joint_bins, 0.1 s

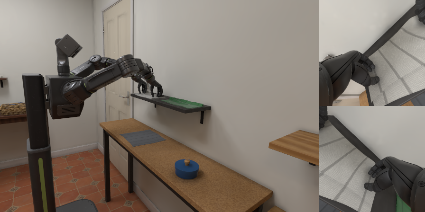R joints 128 38 -120 95 87 -60 58, 597 -174 324, 0 0 -100, 100 -1 0, 24, tips 12 20 105, 18 56 105, 3 56 105, -11 58 102, -23 59 92. L joints 126 14 -118 84 91 -62 70, 598 13 324, 0 0 -100, -100 1 0, 23, tips 13 -21 104, 17 -57 105, 4 -56 105, -11 -57 102, -24 -59 92. Torso joints 735. Base. Camera -125 -1242 519, 57 80 -20, 82 -57 3

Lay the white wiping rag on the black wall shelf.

127 127 129 125 128 128 126 74 128 128 128 128 128 128 128 128 128 128 128 128 128 128 128 127 127 128 125 128 128 126 76 128 128 128 128 128 128 128 128 128 128 128 128 128 128 128 128 128 128 128
